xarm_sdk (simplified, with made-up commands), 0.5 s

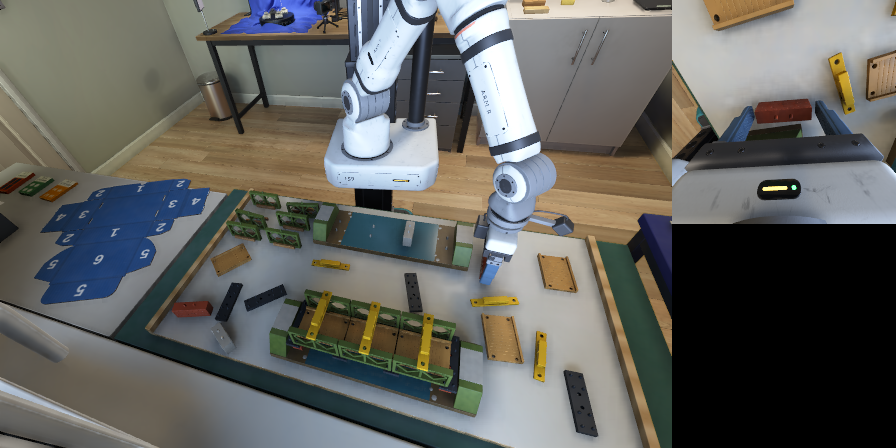R 475 306 35, -1 0 -100, 98 -21 -1, 89. Camera 926 112 599, -67 -19 -72, -18 98 -10
arm.set_servo_cartesian([474.6, 306.4, 34.5, -179.7, 0.2, 77.7])
arm.set_gripper_position(686)

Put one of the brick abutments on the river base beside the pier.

arm.set_servo_cartesian([474.3, 306.2, 32.4, -179.7, 0.2, 77.7])
arm.set_gripper_position(500)
